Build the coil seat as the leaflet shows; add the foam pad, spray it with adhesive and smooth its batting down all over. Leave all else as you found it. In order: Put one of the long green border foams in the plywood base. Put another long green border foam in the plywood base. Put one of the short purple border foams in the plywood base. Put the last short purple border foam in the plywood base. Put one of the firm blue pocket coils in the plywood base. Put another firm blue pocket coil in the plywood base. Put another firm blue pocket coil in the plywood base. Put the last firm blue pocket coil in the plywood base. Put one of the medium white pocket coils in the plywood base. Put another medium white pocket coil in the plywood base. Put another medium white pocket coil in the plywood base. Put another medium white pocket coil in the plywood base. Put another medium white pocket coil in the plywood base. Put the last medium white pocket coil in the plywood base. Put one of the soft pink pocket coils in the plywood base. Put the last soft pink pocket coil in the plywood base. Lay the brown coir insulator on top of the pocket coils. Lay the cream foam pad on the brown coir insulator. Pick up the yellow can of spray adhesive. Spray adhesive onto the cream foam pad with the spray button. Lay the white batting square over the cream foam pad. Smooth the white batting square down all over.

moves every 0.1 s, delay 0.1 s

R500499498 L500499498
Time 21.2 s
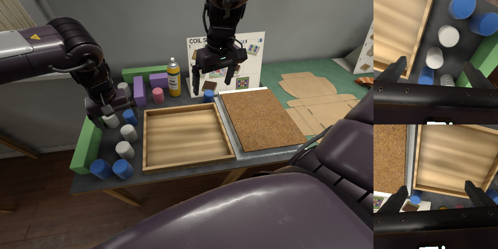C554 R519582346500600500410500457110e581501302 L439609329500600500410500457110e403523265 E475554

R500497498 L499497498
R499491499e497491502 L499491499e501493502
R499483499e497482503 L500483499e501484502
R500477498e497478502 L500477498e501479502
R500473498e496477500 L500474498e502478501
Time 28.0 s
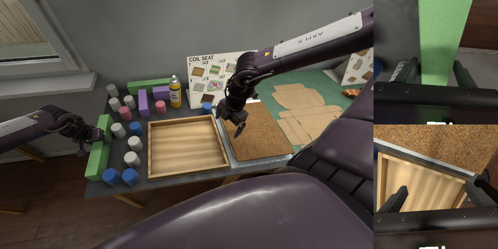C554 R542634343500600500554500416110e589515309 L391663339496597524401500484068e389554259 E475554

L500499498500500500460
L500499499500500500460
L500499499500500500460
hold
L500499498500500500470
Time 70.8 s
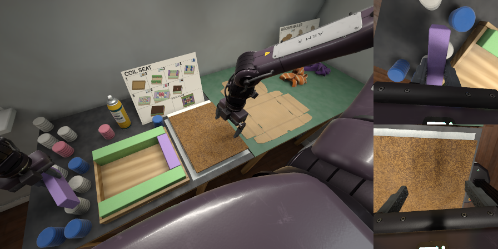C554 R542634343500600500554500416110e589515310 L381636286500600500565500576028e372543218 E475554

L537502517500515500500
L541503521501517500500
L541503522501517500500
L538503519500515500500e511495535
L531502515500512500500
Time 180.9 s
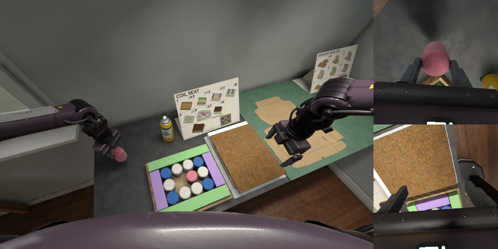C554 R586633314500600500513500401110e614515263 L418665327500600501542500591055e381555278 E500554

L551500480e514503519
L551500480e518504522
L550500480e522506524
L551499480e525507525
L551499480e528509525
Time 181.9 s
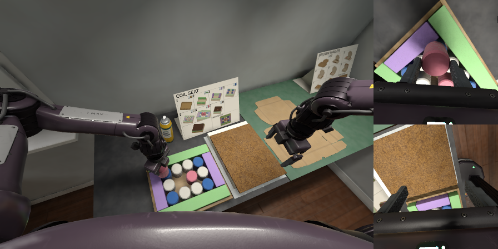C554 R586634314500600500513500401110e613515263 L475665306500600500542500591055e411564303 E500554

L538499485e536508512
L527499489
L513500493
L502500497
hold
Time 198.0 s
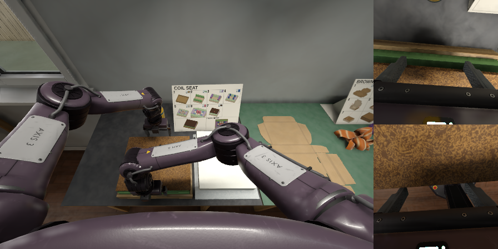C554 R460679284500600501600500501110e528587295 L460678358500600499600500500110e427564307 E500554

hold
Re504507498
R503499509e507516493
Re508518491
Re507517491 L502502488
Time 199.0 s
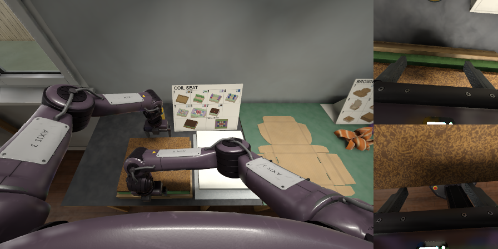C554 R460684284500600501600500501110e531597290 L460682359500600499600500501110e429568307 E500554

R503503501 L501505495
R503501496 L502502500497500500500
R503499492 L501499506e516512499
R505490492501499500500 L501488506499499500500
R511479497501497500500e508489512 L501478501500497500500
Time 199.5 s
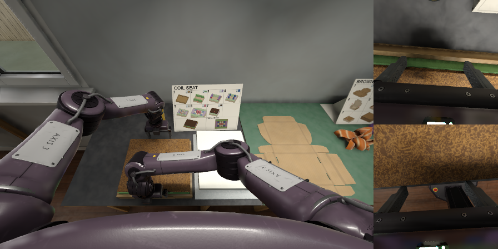C554 R460684282500600504600500501110e532598289 L460684361500600496600500501109e434570307 E500554

R525480502500492500500e519478523 L504480500500492500500
R542490504500488500500e533475527 L508490500500487500500
R553497506500485500500 L511497500500485500500
R555499508499484500500 L512499499500485500500
R554499509499484500500 L512499497500484501500
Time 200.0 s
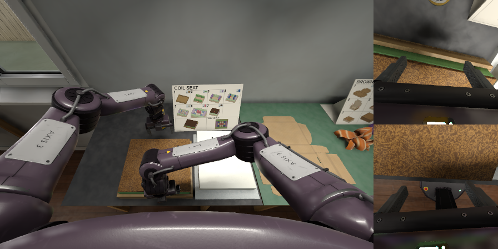C554 R480678284499600504598500521110e552588301 L464678362501600496598500521109e434569307 E500554

R553500509500484499500 L511499495500484501500
R551500509500484499500 L511499494500484500500
R551499511500484500500 L511499492500484500500
R551499513500485500500 L512499491500485500500
R551500514500485500500 L513499491500485500500
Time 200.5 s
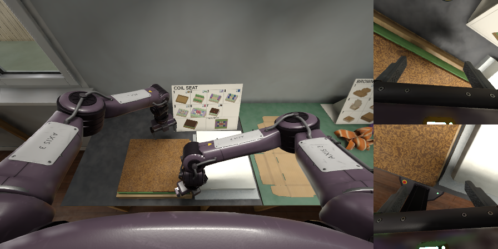C554 R509678290498600504587500550110e580580300 L470678359501600496587501550109e434571307 E500554

R550500516500484500500e545477487 L514499490500484500500
R549499517500484500500e540476485 L514499489500484500500
R547499518500484500500 L515500488500485500500
R546500519500484500500 L515500487501485500500
R546500520500484500500 L517499486501484500500
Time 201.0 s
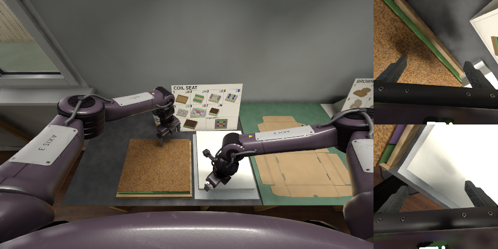C554 R536678300497600503568500574110e603568290 L478678354502600497568501574109e433574306 E500554

R545499520500484499500 L518499485500484499500
R544499522500484499500 L519499484500485499500
R542500523500484500500 L519500485500484500500
R541499523500484500500 L521500484500484500500
R540499524500484500500e508497490 L523499483500485500500
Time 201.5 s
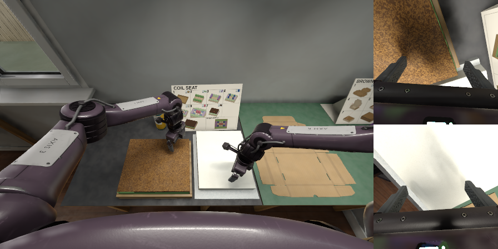C554 R561678313497600501542500591110e613561281 L489678347503600499541500591109e434578305 E500554

R538499525500484500500 L524499482500485500500
R536500524500484500500 L525500482500484500500e516503500
R534499526501484499500 L525500482500484500500
R533499525500484499500 L526499483500485499500
R526498521500486500500 L522499485500487499500
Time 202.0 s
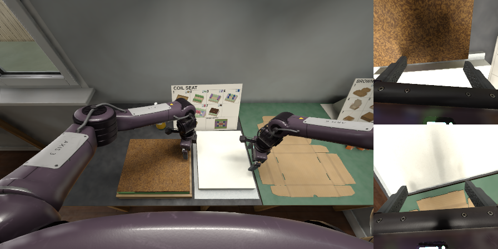C554 R582678328496600500512500599110e614559280 L503678337503600500512500599109e441581304 E500554

R519498516501490500500 L517500488500490500500
R510499509501494499500 L510499492500494500500
R503499502500498499500
hold
hold
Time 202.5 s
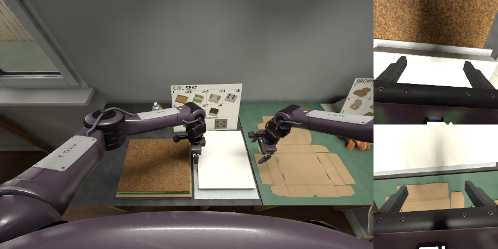C554 R589678334497600500499500600110e612559281 L509678333504600500499500600109e444582303 E500554

hold
hold
hold
hold
hold
R498513498 L497513499
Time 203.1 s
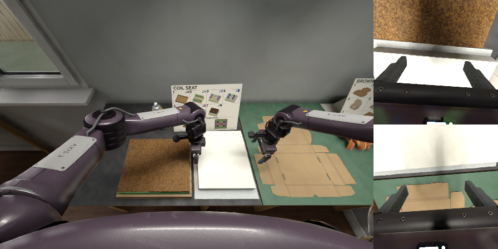C554 R589678334497600500499500600110e613559281 L509678333504600500499500600109e444582303 E500554

R497527498 L496527500
R498532499 L498533499
R499531500 L500532499
R499529499 L500529499
R498524498 L500524499
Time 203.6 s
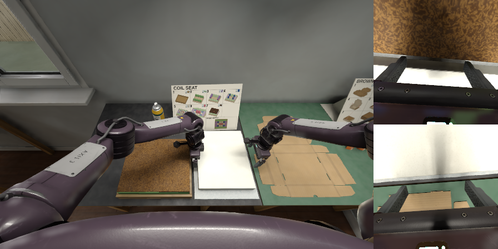C554 R589695334497600500499500600110e606569286 L509695334504600500499500600109e451590299 E500554

R494513498 L500513498
R490503499 L502503498
R487498499 L504499499
R486498498 L505499498
R488499499 L506498498
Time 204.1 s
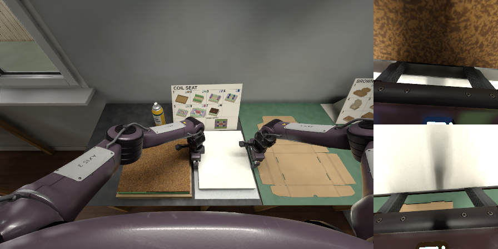C554 R584699334497600500500500600110e604572288 L511699334503600500499500600109e455591297 E500554

R489497499 L509496498
R490486499500500501500 L508485498
R492473500 L506473498
R492467500 L505467498
R492467499 L505466497e492484510
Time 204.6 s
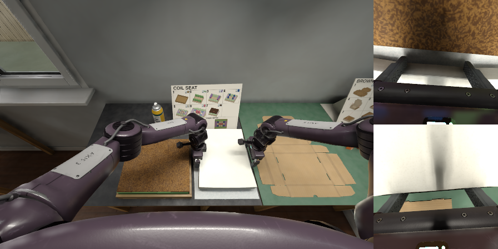C554 R583690333498600500500500600110e607566286 L512690334502600500499500600109e452588300 E500554

R493467499 L505466498
R492468499500500502500 L504467499500501498500
R486471494500503502500 L498470501500504498500
R478476488500507501500e504489497 L490474505500508498500
R468485482500512501500 L482484508499513498500
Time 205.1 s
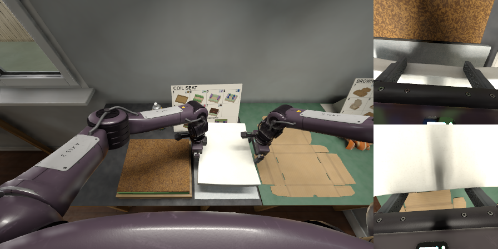C554 R579675331498600500506500600110e612558282 L509675335502600500506499600109e444580304 E500554

R460493477500515502500 L476493511499516498500
R457497476500516502500 L475497512500517498500
R456498477501517501500 L477497512500517498500
R455499476501517501500 L479498511500517499500
R454498477501517502500 L480498511500517499500
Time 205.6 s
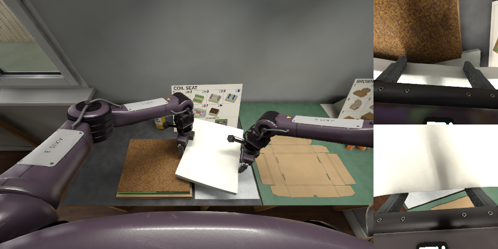C554 R560674318499600501536500593110e611561283 L494674343502600499536500593109e436576306 E500554

R453498478501517502500 L481498510499518498500
R451498479501517502500e480509519 L480498509499518498500
R450498480501517502500e475511521 L481498508500517498500
R449498481501517501500 L482499507500517499500
R449498482501517501500 L484498506499518499500
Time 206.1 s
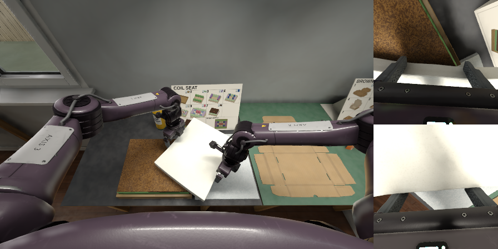C554 R536674306499600502564500577110e600568292 L482673350502600499563500577109e431572306 E500554

R449497483501517501500 L485498505499518499500
R448497484501517501500 L486499504499517499500
R447498485502517501500 L486499502499517499500
R447499487502517501500 L487499501499518499500
R446498488502517501500 L487500500499518499500
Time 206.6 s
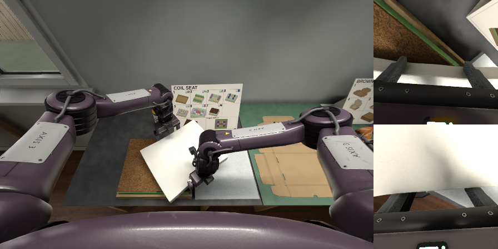C554 R509674295500600502585499553110e578578301 L472673355501600498585500553109e429569307 E500554

R446498489502518501500e447507510 L487499499498517499500
R446498490501518501500e443498509 L488499497498517499500
R446498492501517501500e442494506 L488500495499518499500
R447499493502517501500e442491502 L489500494499518499500
R447499495502517500500e443493496 L489499493498517500500
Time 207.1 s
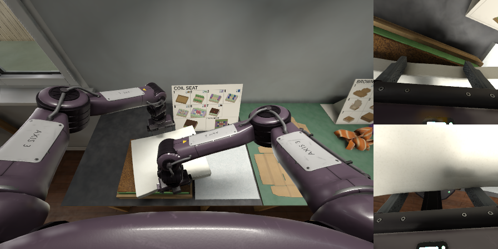C554 R481674288500600502597500523110e547579304 L465673357501600498597500522109e426566306 E500554

R450499497502517500500e449500489 L489499492498516500500e499493501
R458498499502514501500 L491500490498514500500
R469498500502511501500 L494500491499511500500
R485499502
R497499504502502500500 L500500493498502501500
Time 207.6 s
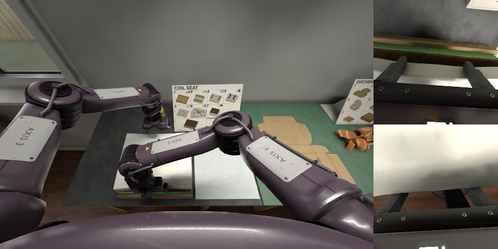C554 R461674285501600502600499501110e528580299 L461673356500600498600500501109e424563307 E500554

hold
hold
hold
R502506505 L500506493
R502512505 L500513494
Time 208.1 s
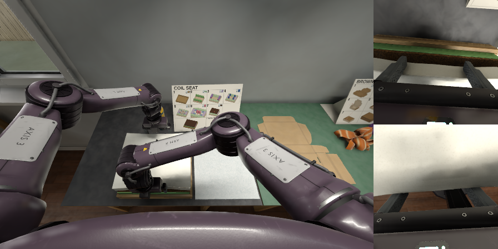C554 R460675286501600503600499501110e527581298 L460674356500600498600500500109e424563307 E500554

R502513505 L501515494
R503512505 L501513495
R503507500 L501508498
R503502495 L501503503
R503500491 L501500507
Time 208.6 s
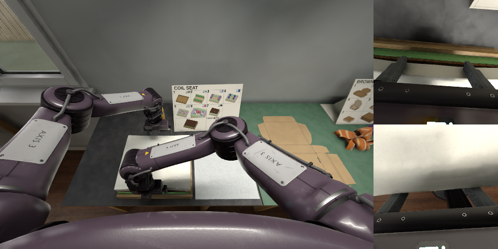C554 R460680284500600503600500501110e527583297 L461680358500600497600500500109e429568307 E500554

R502500489e501506497 L500499508
R501499491 L501498505
hold
hold
R501500499
L500499498
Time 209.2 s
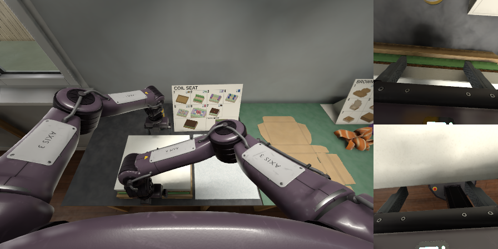C554 R461680282501600504600499501110e527585296 L460680361499600496600501500109e433569307 E500554

hold
R502500499 L501499498
R504500499 L502499497
hold
hold
hold
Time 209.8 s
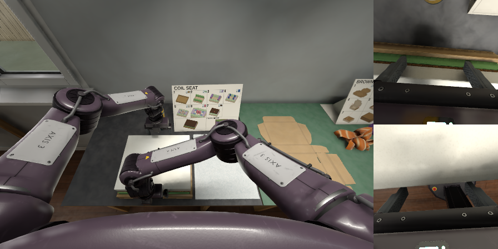C554 R461681282501600504600499501110e527585296 L461680361499600496600501500109e432569307 E500554

R501487499 L501482497
R501473499 L501465494
R501464499 L500458483
R501462498e499473511 L500461469
R500468499e497468511 L500472458
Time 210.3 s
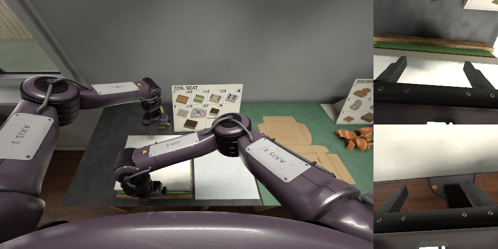C554 R461666281500600504600500500110e527577300 L461664353499600496600501500109e419557306 E500554

R500477500e496474507 L501485449
R501487500e499485504 L501495446
L502498449
L502500458
L501500469
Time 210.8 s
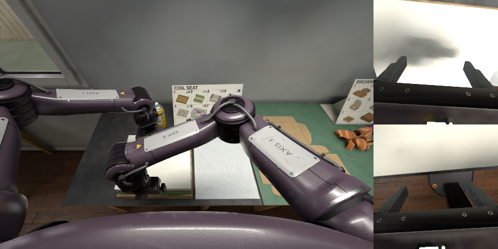C554 R461660282501600504600499501110e527570302 L461660328500600497600501500109e405555299 E500554

L501500483
L501499494
L501499498
hold
B500501499
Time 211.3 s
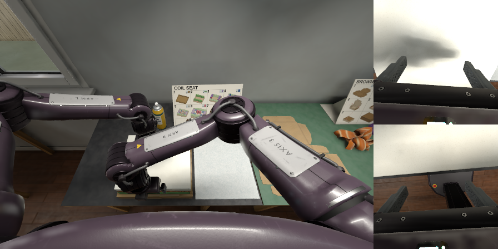C554 R461660282501600504600499501110e527570302 L461660323499600496600501500109e403555298 E500554

B500505495
B501512486
B501521475
B502530465
L498500500500500499500 B502537457
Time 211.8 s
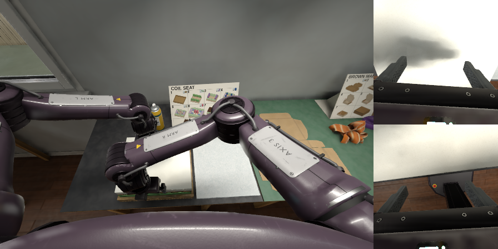C554 R461660282500600504600500501110e525570302 L460660323499600496600501500109e401555299 E500554

B503542451
B504547445
B505550440
B505552438
B505553437
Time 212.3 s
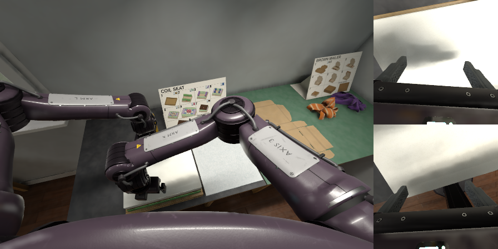C554 R461660283501600504600499501110e527570303 L461660324500600496600500500109e402555299 E500554

B504552438
B504550441
B504546445
R502499499 B503541451
B502535458
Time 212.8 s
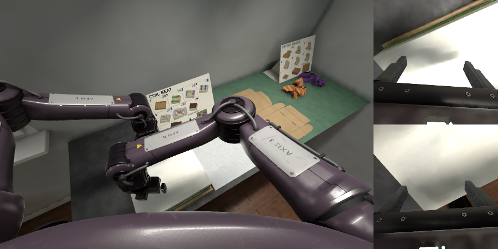C554 R462660283501600504600499501110e528570302 L461660323500600496600500500109e404555299 E500554

B502528466
B502520476
B501512486
hold
hold
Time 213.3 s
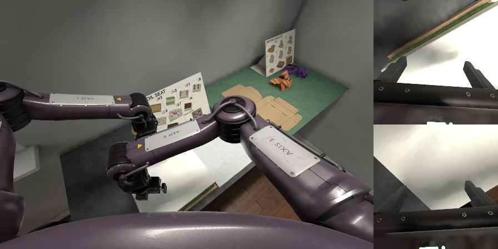C554 R462660282501600504600499501110e528570302 L462660323500600496600500500109e404555298 E500554

R502484498e498483503 L495499499498492496490 B500500500
R501467499e495463505 L487500500495484491500
R498458500e495453504 L479502501493479488500
R498454500500500500460 L477502502493477487500
R502452504502499503460e509450502 L479500502493476486500
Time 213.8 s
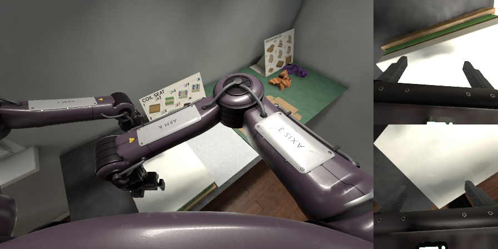C554 R461643283500600504600500501110e527553304 L453661324519598489594485530099e391558289 E500554

R507454511505498507460e522453505 L481500502492476486500
R512465521509496514500e542474510 L482499503492476487500
R516479531512494519460 L482499504493475487500
R517489536514493521460 L481500504493475487500
R515495536515493522460 L479500504492476487500
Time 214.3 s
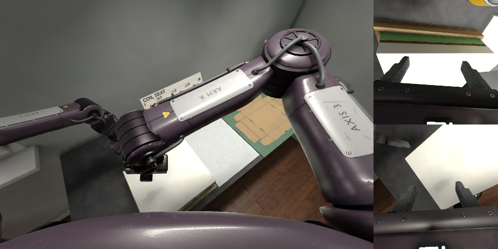C554 R467626296472594521596526512060e551539309 L442661327549587492563472573099e379561273 E500554

R514496535515493523460 L477500504492476486500
R514496534515493523460 L478499505493476486500
R515496532514493522469e578526478 L479499504493476487500
R516495532514493522500e569526472 L479499505493477487500
R517494533515493522500 L480498507493477487500
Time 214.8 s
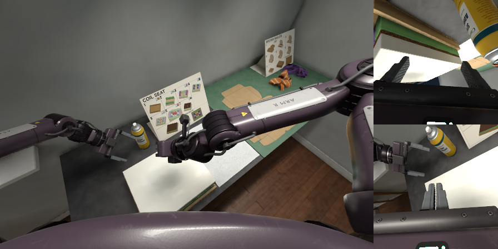C554 R474624316433565537575557535000e592550300 L429661330570571508515474595099e373564261 E500554

R517494533515494522500 L480499511492476487500
R514495528513495519500 L483499520492475487500
R510496520510496514500 L487499528493475487500
R505498510505497508500 L491500536493476486500
R502499503 L494503540493477487500
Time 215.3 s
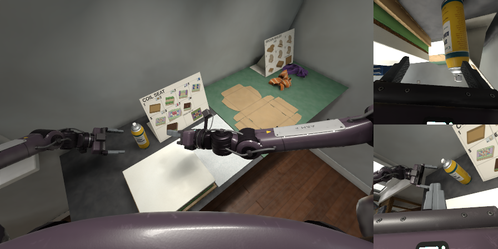C554 R481622329415535541553566553000e605561290 L420660343577555534465491593099e373570258 E500554

R501499499 L497519529495483491500
L500536514498491496500
L502537504
L502528500500499500500
L501515498
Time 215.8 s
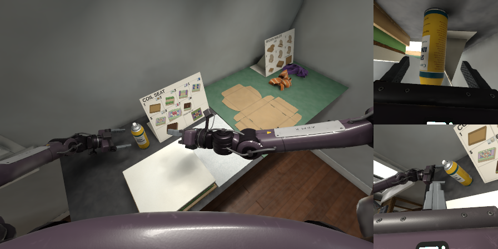C554 R481622329415534540552567553000e606561290 L419676352575550543450500587099e381584264 E500554

hold
L501500498
hold
hold
hold
L502498500
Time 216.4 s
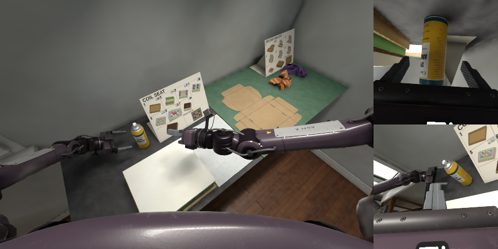C554 R481622329415534540552567553000e605561290 L419677352575550544450500586099e381585264 E500554

L502498501
L502499500
hold
hold
L513499505
L525499511
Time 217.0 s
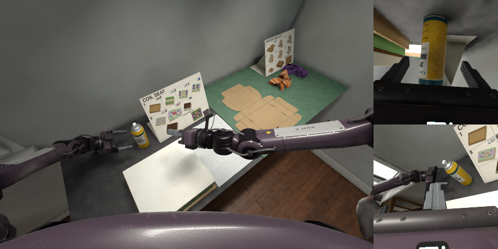C554 R481622329415534540552567553000e606561290 L419677353575550544450500586099e382585265 E500554

L531498513
L531498513e510503515
L528498512
L521499509500500500500
L511499503
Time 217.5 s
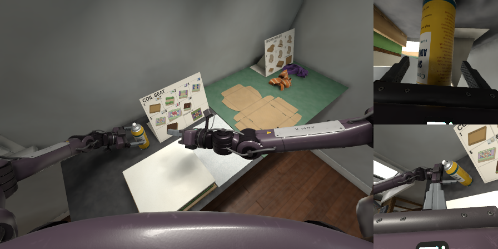C554 R481622329415534540552567553000e605561290 L435677360575550544450500587099e386587271 E500554

L504499500
hold
L500499499500500500460
L501499499500500500460
L501498499500500500460
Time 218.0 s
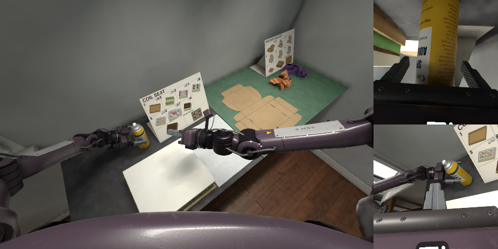C554 R481622329415534540552567553000e605561290 L436677361575550543450500587099e387587271 E500554

hold
L501499499500500500460
L501499499500500500460
L501499499500500500460
L501499499500500500490
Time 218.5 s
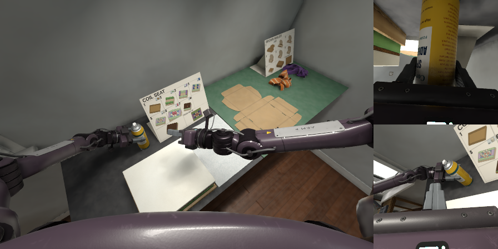C554 R481622329415534540552567553000e605561290 L437677361575550543450500587065e387587271 E500554

L501499499500500500490
L501499499500500500490
L501497499
L501489498
L501479499
L501468499
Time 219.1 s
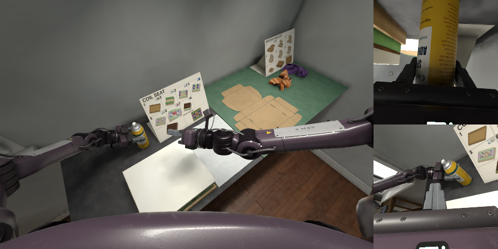C554 R481622329415534540552567553000e605561290 L437673360575550543450501586064e385585269 E500554

L501461498
L501455499
L501452499
L501459499
L501470499
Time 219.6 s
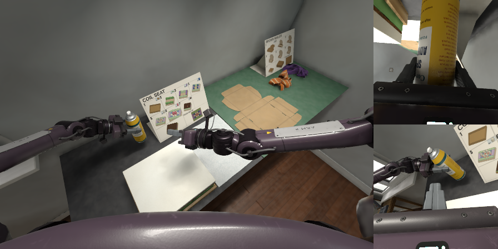C554 R481622329415534540552567553000e605561290 L436651361575550543450500586064e376573263 E500554

L501484499
hold
hold
hold
hold
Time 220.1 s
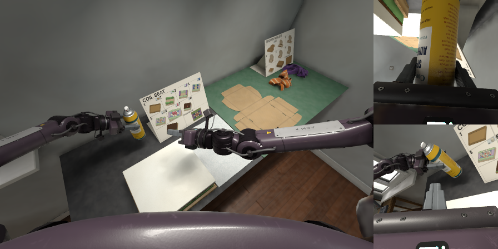C554 R481622329415534540552567553000e606561290 L436647361575550543450501587064e376572262 E500554

hold
hold
L501498498
hold
L501498498
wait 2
B496500500
B484500500
B469499500
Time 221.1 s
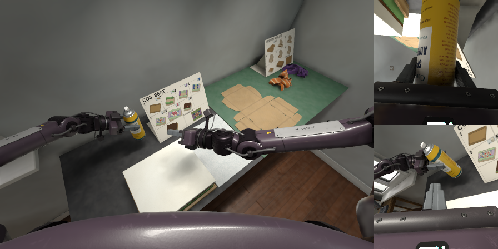C555 R481622328415534540552567553000e606561287 L436648360575550543450501587064e375572259 E500554

R501497492501500500500 B456498500
B450498499
B452499499
B460499500
B475499500
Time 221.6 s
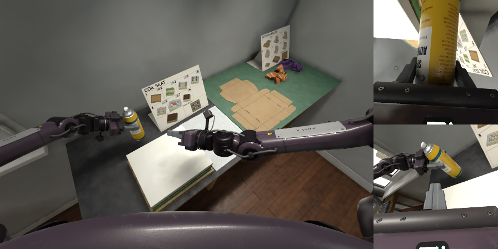C554 R481621329415534541552566554000e605561291 L436646361575549544450500587064e375572263 E500554

B491499500
hold
hold
hold
hold
